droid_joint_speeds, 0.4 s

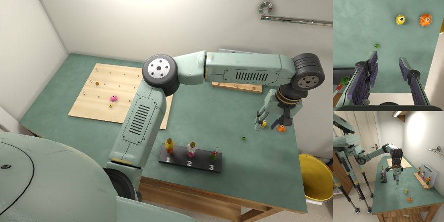R joints 1 109 86 86 71 96 92, 608 -394 130, -1 1 -100, 0 -100 -1, 43. Torso joints 575. Base. Camera 178 -151 738, 56 15 -82, 22 -97 -2

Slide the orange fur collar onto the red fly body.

[0.59, -0.22, 0.27, -0.96, 0.22, -0.05, 0.43, 0.64, 0.000, 0.000, 0.000, 0.000]
